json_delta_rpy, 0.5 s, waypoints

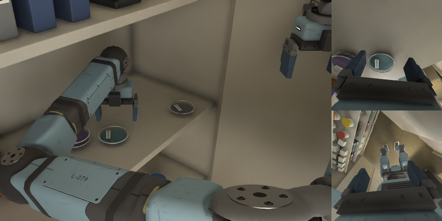R 431 45 304, 0 0 -100, 0 -100 0, 94. L 670 461 53, 1 0 -100, -5 -100 0, 94. Camera -165 418 587, 84 -10 -53, -10 -99 3

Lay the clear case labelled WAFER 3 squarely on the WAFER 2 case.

{"right": {"position": {"x": -0.6, "y": 0.3, "z": 0.2}}, "left": {"position": {"x": -28.2, "y": 7.7, "z": -14.0}, "rotation": {"roll": 0.1, "pitch": 0.2, "yaw": -16.6}}}
